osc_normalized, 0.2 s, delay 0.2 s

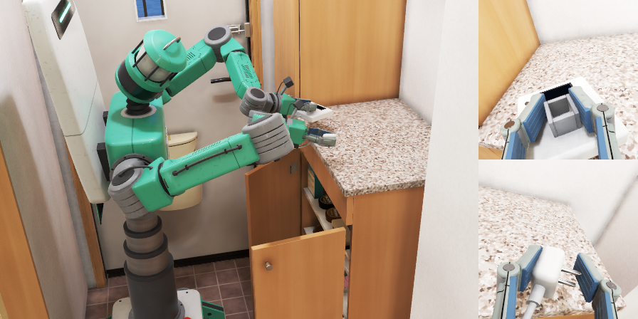R 594 -70 1047, 95 -22 -23, -20 -98 8, 37. L 591 173 1056, 92 30 -26, 31 -95 -1, 26. Base. Camera 159 -1552 1805, 9 88 -47, 99 -14 -6

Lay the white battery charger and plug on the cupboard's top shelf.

[-0.174, -0.036, -0.156, -0.032, -0.008, 0.034, 0.75, -0.221, -0.057, -0.144, -0.004, 0.014, -0.040, 0.83, 0.000, 0.000, 0.000]
